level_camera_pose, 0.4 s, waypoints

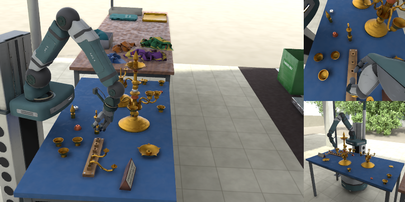R -227 791 1347, -60 70 -38, 32 65 69, 9, tips 17 30 106, 18 64 108, 7 44 74. Base. Camera 931, 2 42 91, 100 -4 0
R443698587440570462532565569009t500500500i500500500m500500500 B500500500

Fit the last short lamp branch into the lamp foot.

R447704569463581455498547588009i499500500
